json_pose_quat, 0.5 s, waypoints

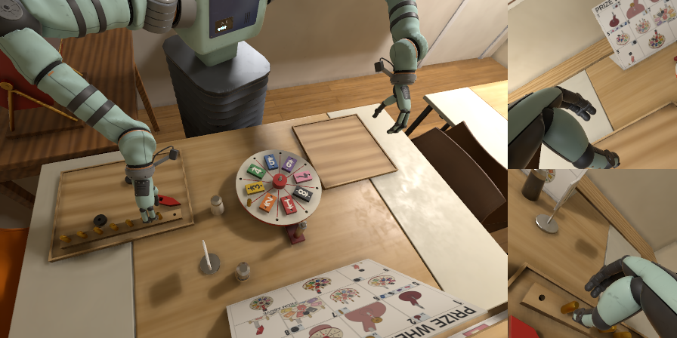R 413 -490 82, 0 0 -100, 82 -58 0, 27, tips 12 20 105, 17 59 105, 4 59 105. L 622 192 192, -7 -29 -96, -97 26 -1, 57, tips 13 -4 104, 18 -74 105, 4 -74 105. Base. Camera 765 -479 706, -40 39 -83, 62 78 7
{"right": {"position": [0.413, -0.490, 0.082], "rotation": [0.000, 0.888, 0.460, -0.003], "gripper": 0.027, "thumb": [0.012, 0.020, 0.105], "index": [0.017, 0.059, 0.105], "middle": [0.004, 0.059, 0.105]}, "left": {"position": [0.622, 0.192, 0.192], "rotation": [0.117, 0.602, -0.784, 0.093], "gripper": 0.057, "thumb": [0.013, -0.004, 0.104], "index": [0.018, -0.074, 0.105], "middle": [0.004, -0.074, 0.105]}, "base": [0.000, 0.000, 0.000]}

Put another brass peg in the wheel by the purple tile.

{"right": {"position": [0.413, -0.490, 0.050], "rotation": [0.000, 0.906, 0.422, 0.001]}, "left": {"gripper": 0.058}}
